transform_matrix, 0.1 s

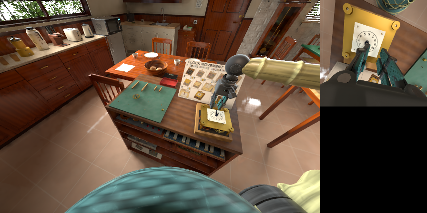R 530 -380 173, 0 1 -100, 40 92 1, 29. Base. Camera 130 -11 604, 70 -8 -71, -11 -99 0
matrix: -0.918 0.397 0.001 0.530 0.397 0.918 0.013 -0.380 0.004 0.012 -1.000 0.173; gripper: 0.029
base: 0.000 0.000 0.000

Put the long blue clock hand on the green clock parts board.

matrix: -0.917 0.398 -0.009 0.521 0.398 0.918 -0.001 -0.400 0.008 -0.005 -1.000 0.167
